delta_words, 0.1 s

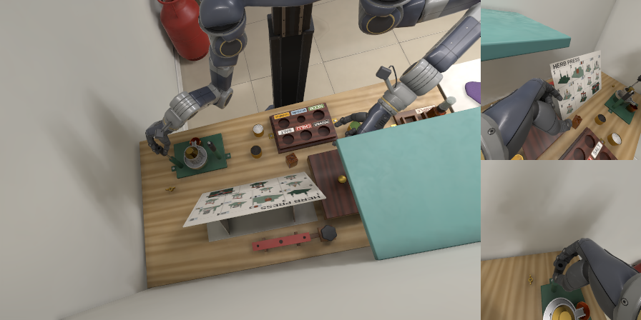R -411 795 316, -19 88 -44, -94 -2 35, 12, tips 15 31 124, 24 56 125, 6 60 125, -11 43 56, -22 42 51. L 178 729 309, -69 71 15, 21 0 98, 29, tips 16 -16 125, 15 -77 126, 6 -44 74, -10 -40 66, -21 -39 59. Base. Camera 999, -15 94 31, 99 16 0

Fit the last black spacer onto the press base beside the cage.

R down 10 close 12t502520493i497488495m500491496r500500500l500500500 L right 0 open 1t500500500m500500499r500500500l501500499 B500500500
